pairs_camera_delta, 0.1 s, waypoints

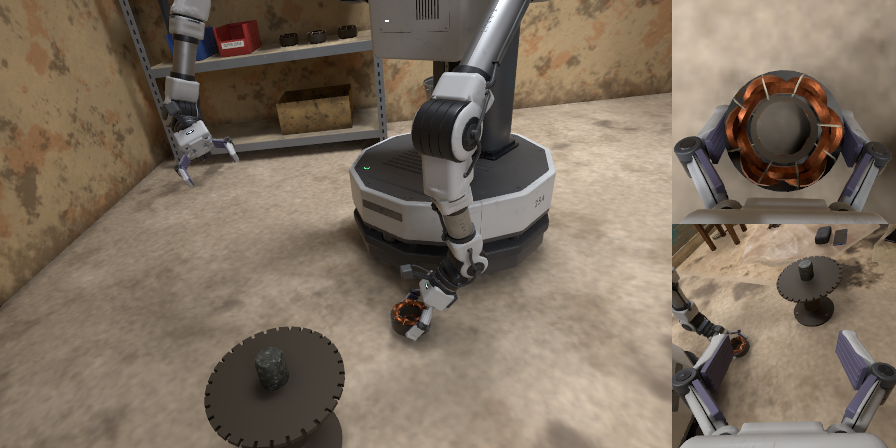R -263 -113 861, 51 69 -50, -85 51 -16, 96. L 170 231 965, -52 73 44, 2 -51 86, 92. Camera 727, -13 -85 -51

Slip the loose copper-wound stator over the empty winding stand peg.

R: position x=+0 y=+0 z=-1 rotation rx=+0.0 ry=+0.0 rz=+0.0 | L: position x=-15 y=-28 z=-28 rotation rx=+0.2 ry=-0.4 rz=-0.6 grip=-10
